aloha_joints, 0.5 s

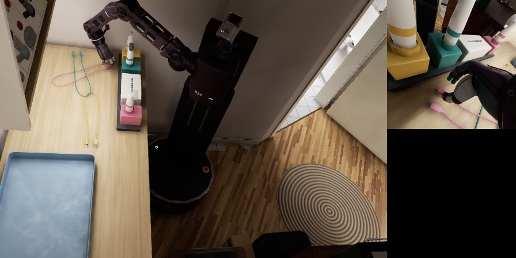R joints 16 115 -107 77 -1 70 27, -3 -542 61, -27 1 -96, 46 88 -12, 29, tips 13 19 105, 20 60 105, 5 60 105, -9 34 55, -18 33 50. Torso joints 670. Base. Camera 1210 55 1290, -64 -3 -77, -33 91 24
[0.284, 2.015, -1.868, 1.345, -0.019, 1.220, 0.464, 0.36, 0.013, 0.019, 0.105, 0.020, 0.060, 0.105, 0.005, 0.060, 0.105, -0.009, 0.034, 0.055, -0.018, 0.033, 0.050, 0.670, 0.000, 0.000, 0.000]

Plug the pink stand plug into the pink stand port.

[0.292, 1.975, -1.878, 1.314, -0.010, 1.212, 0.464, 0.19, 0.013, 0.029, 0.103, 0.020, 0.054, 0.105, 0.005, 0.056, 0.104, -0.009, 0.034, 0.054, -0.018, 0.033, 0.049, 0.670, 0.000, 0.000, 0.000]
